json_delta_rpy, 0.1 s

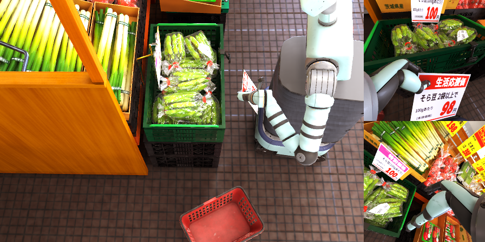R 549 -154 980, 0 0 -100, 99 -11 0, 81, tips 13 -10 103, 18 89 104, 3 90 105. L 357 120 667, -9 -66 -74, -93 -21 30, 0, tips 13 -37 102, 17 -45 104, 1 -43 104. Camera 463 981 2228, 10 -39 -92, -99 -16 -4

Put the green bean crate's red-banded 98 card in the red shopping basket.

{"left": {"position": {"x": -4.5, "y": 20.2, "z": -10.6}, "rotation": {"roll": 1.5, "pitch": 0.9, "yaw": 1.6}}}
